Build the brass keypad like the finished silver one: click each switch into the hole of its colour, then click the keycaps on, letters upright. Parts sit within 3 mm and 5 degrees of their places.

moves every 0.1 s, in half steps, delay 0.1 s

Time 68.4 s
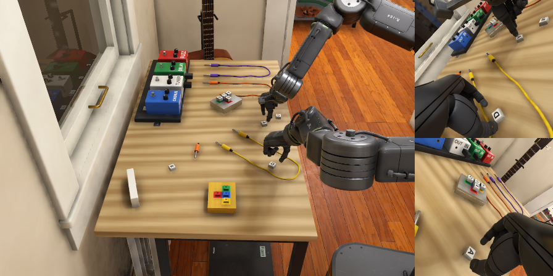C539 R547689512500600500472500596016t512520604i512560606m505536562r491534556l482533550e602598524 L548689459500600500578500438015t513480604i513441606m505464563r492466555l482467550e563615374

L491536505
L494538504
L499532502
L502524501
L503514499499498502500
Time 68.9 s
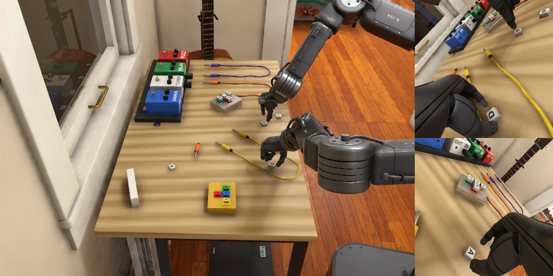C539 R547689512500600500472500596016t512520604i512559606m505536562r491534556l482533550e602598524 L547696460500600500578500438015t513480604i513441606m505464563r492466555l482467550e563621376

hold
hold
L500500500500500500500
hold
hold
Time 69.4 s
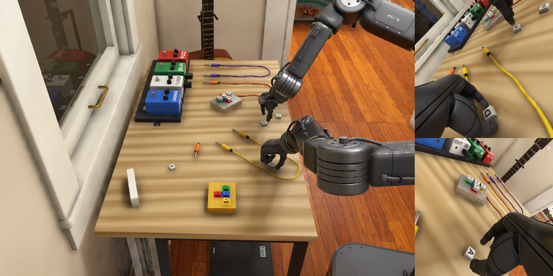C539 R547689512500600500472500596016t512520604i512559606m505536562r491534556l482533550e602598524 L547697460500600500579500439015t513480604i513441606m505464563r492466555l482467550e563621376

L503498499
Lt500495500i500506500
hold
Lt500495500i500506500
Lt500496500i500506500
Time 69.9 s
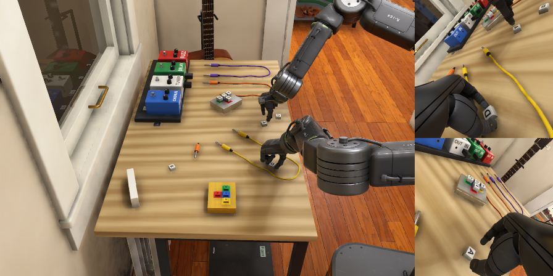C539 R547689512500600500472500596016t512520604i512559606m505536562r491534556l482533550e602598524 L547697460500600500579500438009t513476604i513445606m505464563r492466555l482467550e563621376

Lt500496500i500506500
Lt500499500i500503499
Lt500494498i501507497m500500498r500500499l500500499
Lt501492498i502508497m500500497r500500497l501500498
L503490499t501490497i502508497
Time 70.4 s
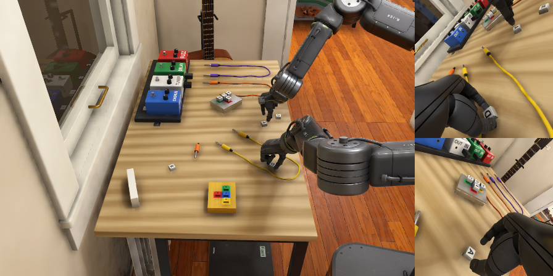C539 R547689512500600500472500596016t512520604i512559606m505536562r491534556l482533550e602598524 L547697460500600500579500438006t513475605i513449605m505463561r492466554l482467549e563621376

L503472499500504500500i501508498m500500497l501500498
L496446494500514500500m500500497r500500498l500500498e503456482
L486424486500530500500t501492498r500500498l500500498e507432473
L467420469500546500500e513424451
L438430445498560499500m500500497r500500498l500499498e518426445
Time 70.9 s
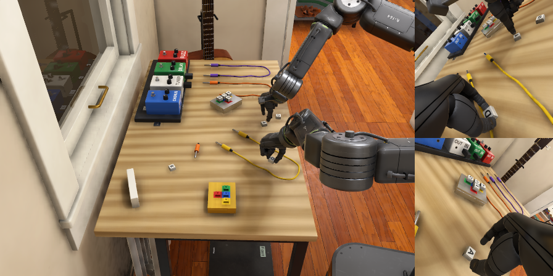C539 R547689512500600500472500596016t512520604i512559606m505536562r491534556l482533550e602598524 L545687458500600499570500429006t513475604i513449606m506463557r492466551l482467546e564612372

L416452425501566498500e519450443
L401470419502566501500e516498440
L396484417504564502500m500499499r500499499l500499499e508560443
L393492413501566503500
L396500410502568501500
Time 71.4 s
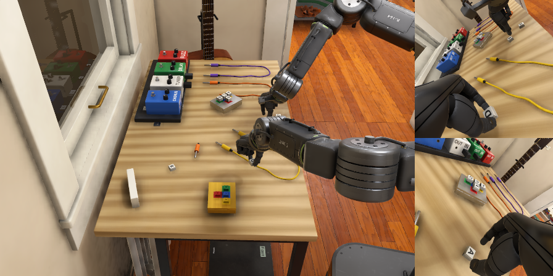C539 R547689512500600500472500596016t512520604i512559606m505536562r491534556l482533550e602598524 L525681443500600499533499406006t513475604i513449606m506463555r492466549l482466544e566614360

L408506417502564501500
L429512435504554500500r499499499
L458524459502538501500
L482530480502522501500
L497524492499510502500
